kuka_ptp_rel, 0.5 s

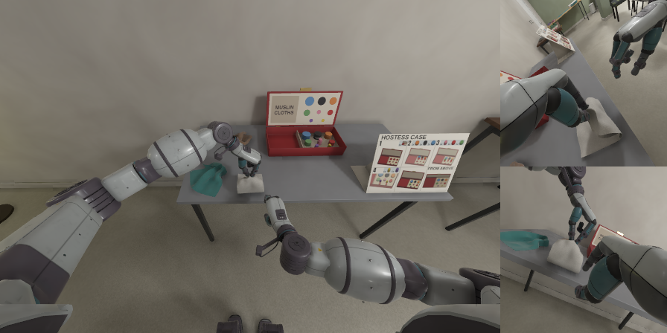R joints 32 50 -76 131 -36 -69 94, 473 -71 79, 51 17 -85, 86 0 51, 24, tips 21 27 153, 22 89 154, 8 54 93. L joints 63 33 -64 94 83 -66 -41, 631 1 125, -1 0 -100, -1 100 0, 0, tips 21 -46 154, 26 -67 156, 9 -56 79. Torso joints 554. Base. Head 0 48. Camera 126 0 733, 67 0 -74, 0 -100 0

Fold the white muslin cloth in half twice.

R: GRIP(24.4)
L: PTP_REL {A1 2.08, A2 -3.32, A3 -0.45, A4 -8.73, A5 2.28, A6 -0.13, A7 -5.47}
